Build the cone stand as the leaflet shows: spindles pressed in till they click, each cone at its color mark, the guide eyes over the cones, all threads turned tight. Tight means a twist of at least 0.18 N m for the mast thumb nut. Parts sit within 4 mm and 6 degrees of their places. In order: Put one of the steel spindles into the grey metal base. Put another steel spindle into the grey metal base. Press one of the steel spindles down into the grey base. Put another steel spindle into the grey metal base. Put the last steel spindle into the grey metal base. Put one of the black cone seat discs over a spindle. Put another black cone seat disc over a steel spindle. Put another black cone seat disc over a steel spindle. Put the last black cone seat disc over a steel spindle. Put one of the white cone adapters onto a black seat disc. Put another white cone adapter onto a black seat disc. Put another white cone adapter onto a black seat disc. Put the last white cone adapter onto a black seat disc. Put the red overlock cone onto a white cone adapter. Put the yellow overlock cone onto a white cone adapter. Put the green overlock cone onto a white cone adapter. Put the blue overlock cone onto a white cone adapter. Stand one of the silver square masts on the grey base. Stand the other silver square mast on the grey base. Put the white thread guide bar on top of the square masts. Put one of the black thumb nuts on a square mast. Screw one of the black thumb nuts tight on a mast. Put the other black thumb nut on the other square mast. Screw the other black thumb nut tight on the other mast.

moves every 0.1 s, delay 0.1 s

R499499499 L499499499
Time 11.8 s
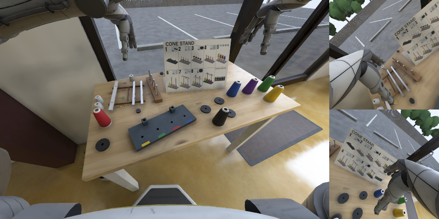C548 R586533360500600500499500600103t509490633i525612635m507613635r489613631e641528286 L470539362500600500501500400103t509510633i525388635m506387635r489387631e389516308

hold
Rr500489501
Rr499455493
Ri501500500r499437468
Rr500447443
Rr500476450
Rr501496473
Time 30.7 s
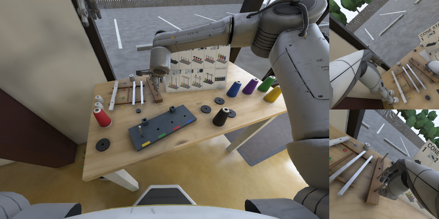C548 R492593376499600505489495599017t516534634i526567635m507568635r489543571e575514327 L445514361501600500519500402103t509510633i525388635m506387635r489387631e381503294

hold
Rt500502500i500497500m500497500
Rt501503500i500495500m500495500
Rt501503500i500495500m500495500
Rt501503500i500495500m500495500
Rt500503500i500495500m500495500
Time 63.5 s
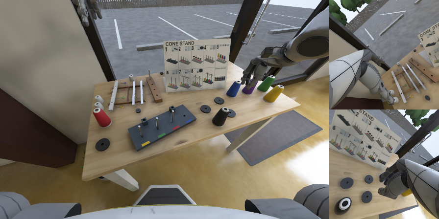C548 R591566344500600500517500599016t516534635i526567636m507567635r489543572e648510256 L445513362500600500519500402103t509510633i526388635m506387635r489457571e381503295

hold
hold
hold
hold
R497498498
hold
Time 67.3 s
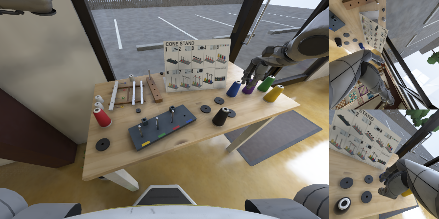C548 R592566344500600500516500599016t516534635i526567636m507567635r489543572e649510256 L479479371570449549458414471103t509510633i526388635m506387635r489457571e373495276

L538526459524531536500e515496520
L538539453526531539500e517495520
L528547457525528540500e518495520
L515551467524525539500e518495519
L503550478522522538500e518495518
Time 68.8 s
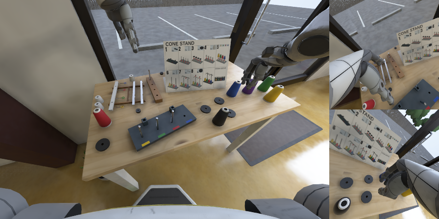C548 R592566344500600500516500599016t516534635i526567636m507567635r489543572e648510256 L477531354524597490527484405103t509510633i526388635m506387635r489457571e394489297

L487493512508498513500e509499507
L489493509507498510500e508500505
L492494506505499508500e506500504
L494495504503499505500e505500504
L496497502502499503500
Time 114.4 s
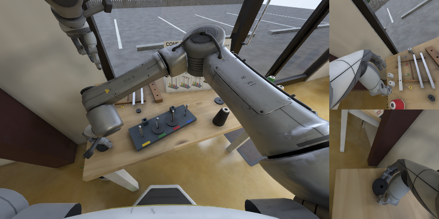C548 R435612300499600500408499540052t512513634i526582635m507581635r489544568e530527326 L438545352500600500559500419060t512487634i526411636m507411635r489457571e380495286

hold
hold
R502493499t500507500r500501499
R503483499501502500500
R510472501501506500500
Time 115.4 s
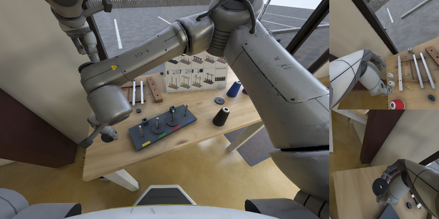C548 R449593302498600500417498556051t512514634i525582635m507581635r489545564e541512325 L439545352500600500559500419060t512487634i526411636m507411635r489457571e380495286

R546469508500512499500t500507499 L501499499
R545471508499512499500t500507499
R544477507499512499500t500507500
R540486506500511499500t500506500
R526501504500508499500t500506500
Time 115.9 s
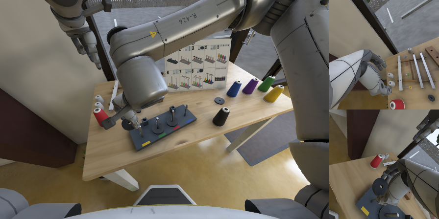C548 R473579307498600500431498573051t512513634i525582635m507581635r489546563e564500322 L438545352500600500559500419060t512487634i526411636m507411635r489457571e379495286

R512513501500505499500t500507499
R504515500t500507499
R502510499500501499500t499507499
Rt499506500
Rt499506500
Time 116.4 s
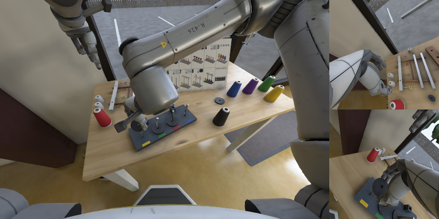C548 R478584308499600500436499577051t513513634i525582635m507581635r489546563e568501323 L438545352500600500559500419060t512487634i526411636m507411635r489457571e379495286

R501499499t499507500
Rt499507499
Rt499507499
R501501500t499507499
Rt499507500i500496500
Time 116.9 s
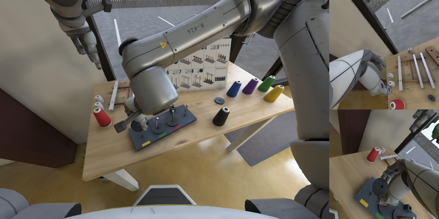C548 R478584308499600500436499577051t513513634i525582635m507581635r489546563e568501323 L438545352500600500559500419060t512487634i526411636m507411635r489457571e379495286

R502501499t499507500
R502502499t499507499
R501503500t499507499
R501503499t499507499
R501503499t499507500
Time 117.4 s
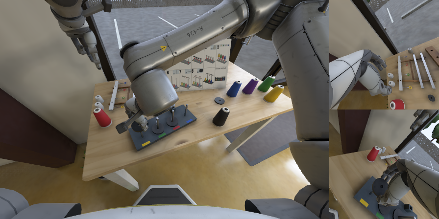C548 R478585308499600500437499577051t513513634i526581636m507581635r489546563e568502323 L438545352500600500559500419060t512488634i526411636m507411635r489457571e379495286

R501504499t499507500
R501503499t499507500
R501502499t499507499
Rt499507499
Rt499507499
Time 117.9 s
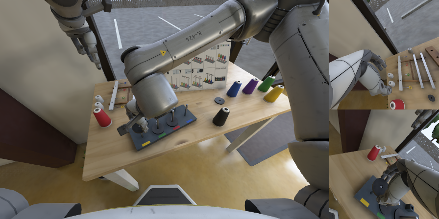C548 R478587308499600500437499577051t512513634i526581636m507581635r489546563e567504324 L438545352500600500559500419060t512487634i526411636m507411635r489457571e379495286

Rt499507500
Rt499507500
Rt499507500
R500503499t499507499
R501507499t499507499e496503501
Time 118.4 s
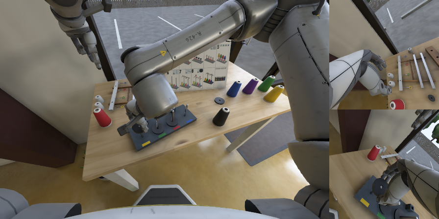C548 R478587308499600500436499577051t512513634i526581636m507581635r489546563e567504324 L438545352500600500559500419060t512487634i526411636m507411635r489457571e379495286

R501512499t499507499
R501516499t499507499
R501520499t499507500
R501521499t499507500
R501522499t499507500
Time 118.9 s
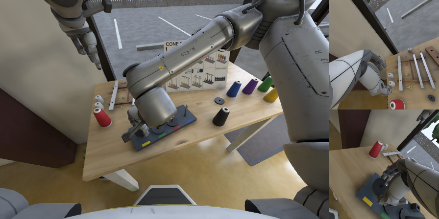C548 R478596308499600500436499577051t512513634i526581636m507581635r489546563e564508326 L438545352500600500559500419060t512487634i526411636m507411635r489457571e379495286

R501521499t499507499
R501517499t499507499
R501513499t499507499
R501508499t499507499
R501505499t499507500
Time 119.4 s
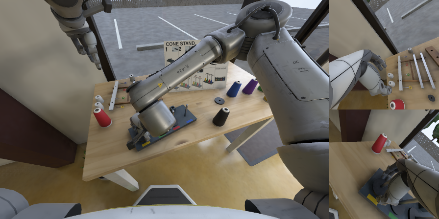C548 R478606308499600500436499577051t512513634i526581636m507581635r489546563e562516329 L438545352500600500559500419060t512487634i526411636m507411635r489457571e379495286

R501503499t499507500
Rt499507500
R501500499t499507499
Rt499507499
Rt499507499
Rt499507500
Rt499505500i500497500
Rt500502500i500499500m500499500
Rt500500499i500501500m500501500
Rt500499500
Ri500502500m500501500
Rt500499500m500502500
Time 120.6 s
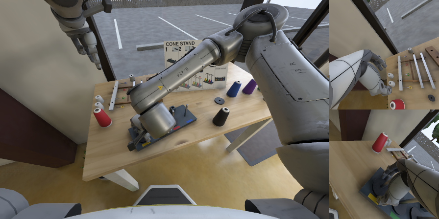C548 R478607308499600500437499577054t512511634i526582636m507582635r489546563e561518329 L438545352500600500559500419060t512487634i526411636m507411635r489457571e379495286

Rt500497500i500504500m500504500
Rt499496500i500509500m500508500r500499502
Rt500498500i499511499m500507500r500498505
Ri499509499m500506500r500499506
Rt500502500i500503499r500499505
Rt500503500i500498500m500503500r500500503
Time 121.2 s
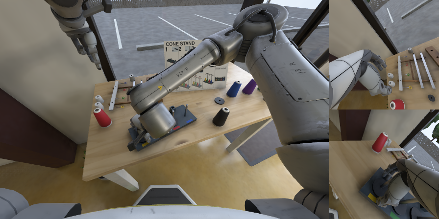C548 R478607308499600500437499577066t512508634i525593635m507589635r489544568e561518329 L438545352500600500559500419060t512488634i526411636m507411635r489457571e379495286

R501497499
R501486499i500497500r500500501
R501471499m500499500
R501457499i500499500
R502450499500501500500
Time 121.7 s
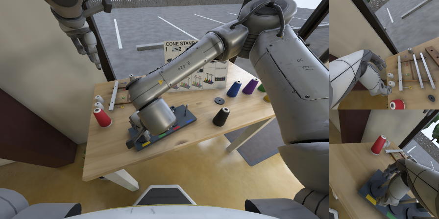C548 R478601308499600500437499577064t512511634i525590635m507592635r489544571e563513328 L438545352500600500559500419060t512487634i526411636m507411635r489457571e379495286

R509451503500503500500m500499500
R518458510500505500500
R532475518499506500500e543487486
R543493523499507500500
R548503526500507500500
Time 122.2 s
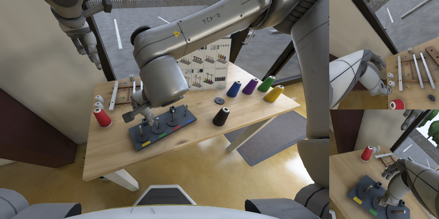C548 R486579313499600501442499581063t512511634i525590635m507590635r489544571e578498320 L438545352500600500559500419060t512488634i526411636m507411635r489457571e380495286

R548506526500506500500
R548507525500506499500
R548507525500507499500
R547506525500507499500e545511478
R547506526501506499500e542509475
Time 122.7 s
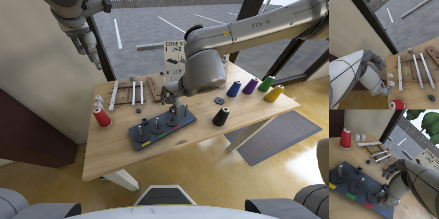C548 R512582327499600500452499588063t512511634i525590635m507590635r489544571e607504311 L438545352500600500559500419060t512488634i526411636m507411635r489457571e379495286

R547506526501506500500e539510473
R547506525500507500500e535511474
R547506525500507500500e532510474
R547507526500506500500
R547507526500506499500
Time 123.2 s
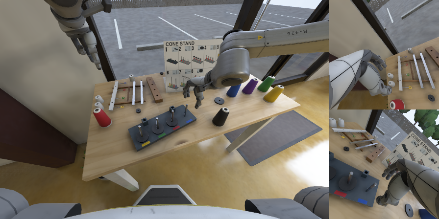C548 R537586341499600500463499593063t512511634i525590635m507590635r489544571e628510296 L438545352500600500559500419060t512487634i526411636m507411635r489457571e379495286

R547506526501507499500
R547506525501507500500
R547506525501507500500
R547506526501506500500e511505485
R546506526500506500500
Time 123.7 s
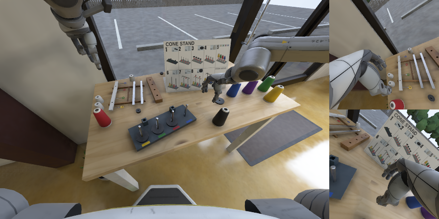C548 R561590354499600500474499596063t512511634i525590635m507590635r489544571e639515284 L438545352500600500559500419060t512487634i526411636m507411635r489457571e379495286

R546508526500507499500
R543512523501507499500
R533517517501505500500
R520521510501504500500
R508519505
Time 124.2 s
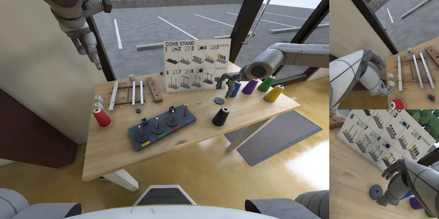C548 R587597369500600500486500599063t512511634i525590635m507590635r489544571e643519279 L438545352500600500559500419060t512487634i526411636m507411635r489457571e379495286

R501514501501502500500
R499507499
hold
hold
hold
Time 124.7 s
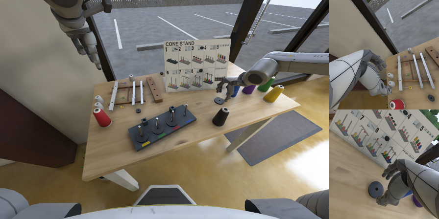C548 R589603370499600501489499599063t512511634i525590635m507590635r489544571e643522281 L438545352500600500559500419060t512487634i526411636m507411635r489457571e379495286

hold
hold
R498498499
hold
R498499499
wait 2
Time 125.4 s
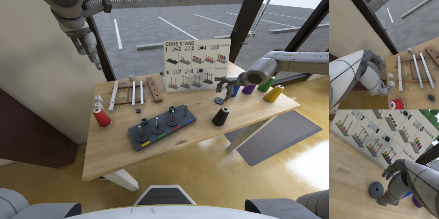C548 R588603370500600501489499599063t512511634i525590635m507590635r489544571e643522281 L438545352500600500559500419060t512487634i526411636m507411635r489457571e379495286

hold
R500504499500500499500
R501510499
R500515499
R500516499
R500514499
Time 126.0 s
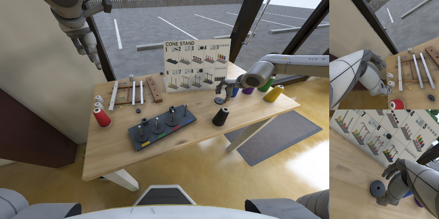C548 R589607370500600501489499599063t512511634i525590635m507590635r489544571e643523283 L438545352500600500559500419060t512487634i526411636m507411635r489457571e379495286

R500509499500500500500e497502506
R500506498
R499503499
hold
hold
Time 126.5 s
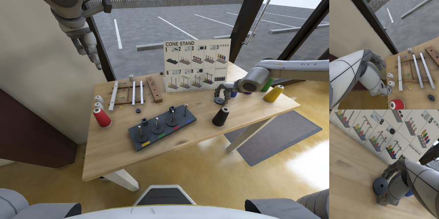C548 R589613370500600501489499599063t512511634i525590635m507590635r489544571e642524284 L438545352500600500559500419060t512488634i526411636m507411635r489457571e379495286

Rt500501500
hold
Rt500502500i500498500m500499500
Rt501505500i500495500m500495500
Ri500495500
R500501499t501505500i500495500
Rt501505500i500495500m500495500
Rt501505500
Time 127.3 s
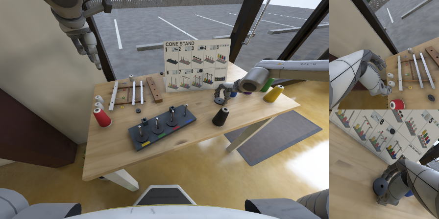C548 R589613370500600501489499599056t512513634i525585635m507586635r489544571e642524284 L438545352500600500559500419060t512488634i526411636m507411635r489457571e379495286

Ri500499500m500496500
Rt500502500m501500500
Rt500507500i500498500m500498500r500500498
Rt500507500r500500497
Ri500497500r500500497
Rt500507500m500497500r500500497
hold
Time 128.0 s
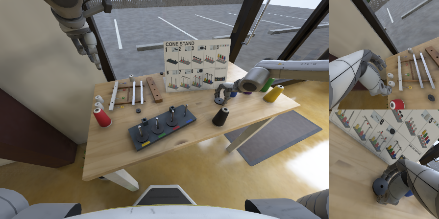C548 R589612370500600501489499599053t513514634i526583635m507583635r489544568e642524284 L438545352500600500559500419060t512487634i526411636m507411635r489457571e379495286

Rt501507500r500500497
hold
hold
R500493499t501508499m500497499r500501499
R498483498
R491473494500502500500
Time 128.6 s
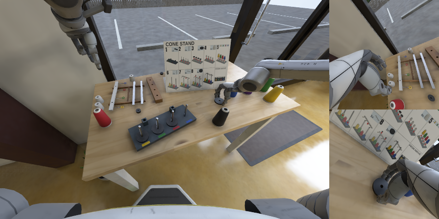C548 R589612370501600500489500599053t513514634i526583635m507583635r489544565e642524284 L438545352500600500559500419060t512488634i526411636m507411635r489457571e379495286

R482468489500503500500
R471469484500503500500
R463473479500503500500
R458476477500504500500e487485513
R456478476499504500500
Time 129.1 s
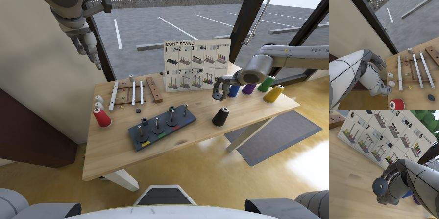C548 R577597364500600501493499600052t513515634i526584635m507583635r489545564e641518283 L438545352500600500559500419060t512487634i526411636m507411635r489457571e379495286

R455478475499504499500
R456478475500504499500
R457478476500504500500
R456479476499504500500t500506500i499496500r500501499
R456479475499504500500e466481526
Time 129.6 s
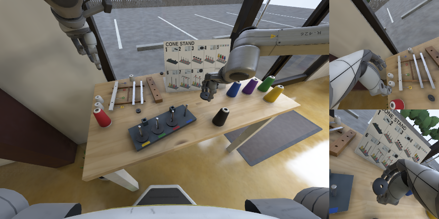C548 R556586352500600502501498600052t513515634i526584635m507583635r489545564e631510293 L438545352500600500559500419060t512487634i526411636m507411635r489457571e379495286

R457480476499504500500e463481525
R460487477500503500500e463485524
R465497480500503500500
R478508487
R491515494499501500500
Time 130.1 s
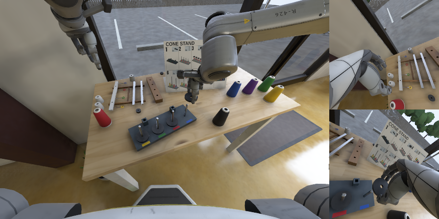C548 R534578340500600501508499600052t513514634i525583636m507583635r489546563e613501306 L438545352500600500559500419060t512487634i526411636m507411635r489457571e379495286

R499514498
R501510498
hold
R500501499
hold
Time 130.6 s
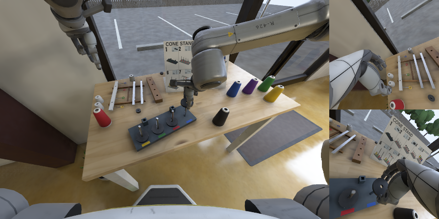C548 R530584338500600500510500600052t513514634i525583636m507583635r489546563e609504310 L438545352500600500559500419060t512487634i526411636m507411635r489457571e379495286

hold
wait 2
R501499499
R502499499
hold
hold
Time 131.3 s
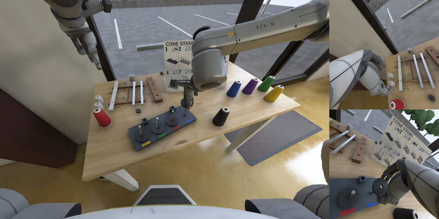C548 R530584338500600500510500600052t513514634i525583636m507583635r489546563e609504310 L438545352500600500559500419060t512487634i526411636m507411635r489457571e379495286

hold
R501500498
hold
R501501498
hold
R500502499
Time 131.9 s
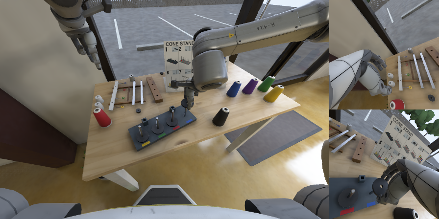C548 R530584338500600500510500600052t513514634i525583636m507583635r489546563e610504310 L438545352500600500559500419060t512487634i526411636m507411635r489457571e379495286

R500503499
R500504499
R500504499
R501503499
R501502499
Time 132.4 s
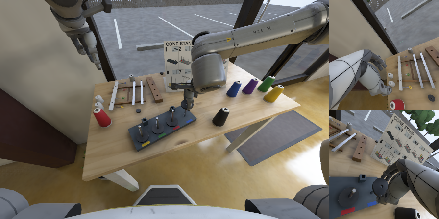C548 R530587338500600500510500600052t513514634i525583636m507583635r489546563e609505310 L438545352500600500559500419060t512487634i526411636m507411635r489457571e379495286

hold
hold
hold
R500503499
R500507499
R501512499
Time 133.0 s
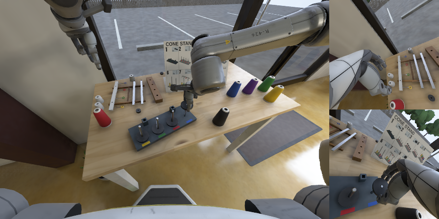C548 R530588338500600500510500600052t513514634i525583636m507583635r489546563e609506311 L438545352500600500559500419060t512487634i526411636m507411635r489457571e379495286

R501516499
R501520499
R500521499e493510508
R500522499e493511508
R500521499e495514508
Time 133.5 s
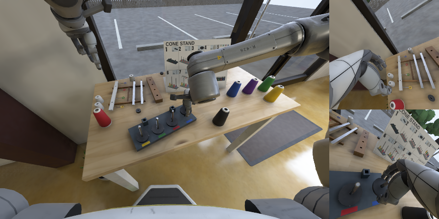C548 R530599338500600500510500600052t513514634i525583636m507583635r489546563e607511314 L438545352500600500559500419060t512487634i526411636m507411635r489457571e379495286

R500517499e496514507
R501513499
R501508499
R501505499
R500503499
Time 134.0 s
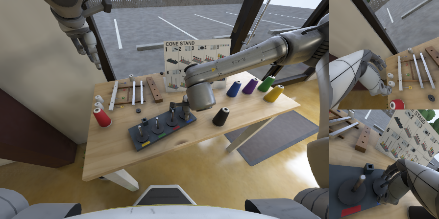C548 R530606338500600500510500600052t513514634i525583636m507583635r489546563e605517317 L438545352500600500559500419060t512487634i526411636m507411635r489457571e379495286

hold
hold
hold
Rt500503500i500498500m500499500 L494508503500498500500t501497500i500503500m500504500
Rt500499500i500499500m500500501 L486518507500497500500t501495500i500507500m500505500
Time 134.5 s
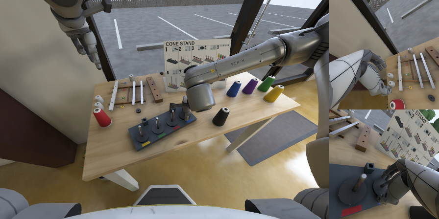C548 R530607338500600500510500600052t513514634i525583636m507583635r489546563e605518318 L438545352500600500559500420060t512487634i526411636m507411635r489457571e379495286

Ri500501500m500501500 L478527510500495500500i500505500m500505500
R500497499 L474532512501494500500t501496500i500505500m500505500
R500486499t500499500i500502500m500502499 L473535513501493500500t501496500i500504500m500505500
R501472498i500502500m500502500 L473535513501493500500t501496500i500504500m500503500
R501458498t500498500i500505500m500505500r500499504 L473534513501493500500t500499500i500502500
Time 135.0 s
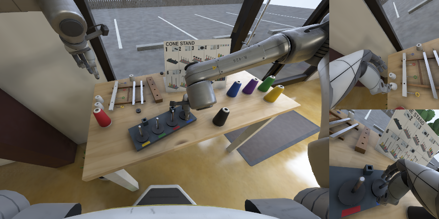C548 R530603338500600500510499600056t512513634i526585636m507584635r489546563e606516317 L425562359500600500568500427045t513481634i526419636m507420635r489457571e375502286

R502449499t500499500r500499505 L473534513501493501500t500495499i499504499m500503499r500500498e496514505
R507447500500501500500t500501500r500499506 L473535513501493501500t500499500i500501500m500501500r500500501e498513506
R515451502500502500500t500501500r500499504 L474535513500493500500m500499500r500500501e498513506
R530464504500502500500r500499503 L476536512500494500500i500498500m500499500e499516508
R545477506499502500500 L479536511501494501500m500499500
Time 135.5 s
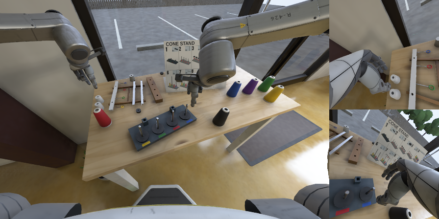C548 R535577338500600501512499599060t512512634i526589636m507589635r489544570e613502306 L410582367500600499577499436041t514478634i526421636m507421635r489457571e372510288

R553484507499502500500 L486533507501494501500
R554486507500502500500 L494527503501495500500
R553486507e535506456 L498519501
R551487507500502500500 L500513499501499501500
R543489505 L500506499
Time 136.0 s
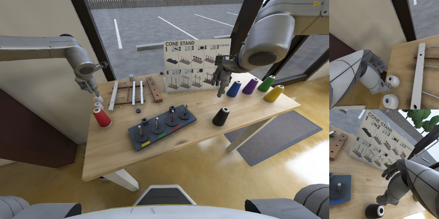C548 R563569343500600501515499599060t512512634i526589636m507589635r489543571e635504282 L404597370500600500582500442042t514479634i525420635m507420635r489457571e372517292

R534491504
R524493503500501499500
R515495502
R507498500
R502499499
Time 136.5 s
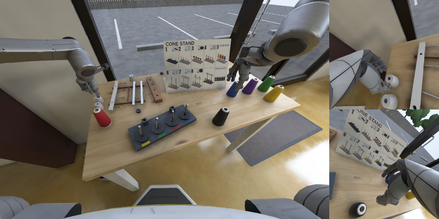C548 R577565345500600500516500599060t512512634i526589636m507589635r489543571e644507268 L404599370499600500582501442042t514479634i525420635m507420635r489457571e372518293

R500499499
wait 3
R499499499
L499499499
hold
hold
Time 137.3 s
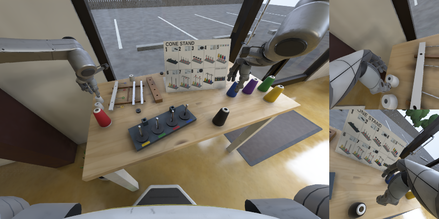C548 R577565345501600500516500599060t512512634i526589636m507589635r489543571e644507268 L404599370499600500582501442042t514479634i525420635m507420635r489457571e372518293

hold
L500505499500500499500
L500512499
L500516499
L500517499
L500515499
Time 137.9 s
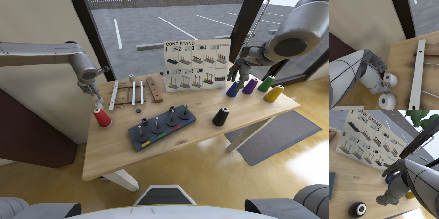C548 R577565345501600500516500599060t512512634i526589636m507589635r489543571e644507268 L404603370500600500582500443042t514479634i525420635m507420635r489457571e372520293

L501511499
L501506499
L500504499
hold
hold
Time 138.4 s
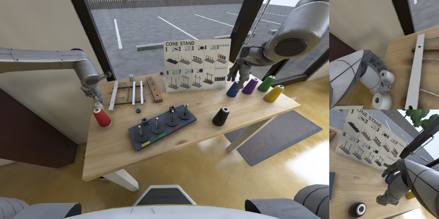C548 R577565345501600500516500599060t512512634i526589636m507589635r489543571e644507268 L404609370500600500582500442042t514479634i525420635m507420635r489457571e372523295

hold
Lt501497500i500503500m500503500
Lt501495500i500504500m500504500
Li500504500m500505500
Lt501496500i500504500m500504500
Lt501496500i500504500m500504500
